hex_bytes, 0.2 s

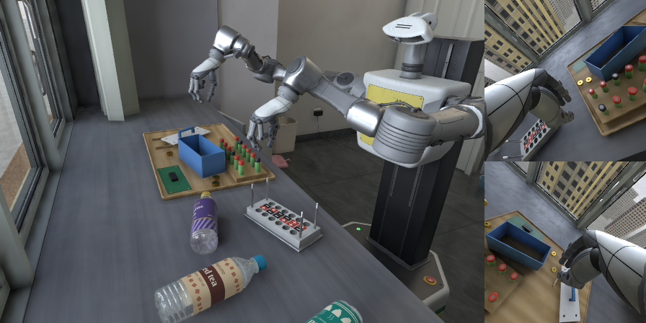R -140 316 1197, 0 100 0, -88 0 -48, 15, tips 16 36 133, 25 67 135, 7 67 135, -11 43 71. L 65 377 906, 0 100 -1, 92 0 38, 20, tips 16 -32 134, 25 -69 135, 7 -69 135, -11 -43 71. Base. Camera 521, 0 43 90, 100 0 0

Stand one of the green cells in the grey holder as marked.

800800800800800800CA780080080080080080080080080080080080092783B8B77F481082ACB5800800800800800800800800800800800800800800800
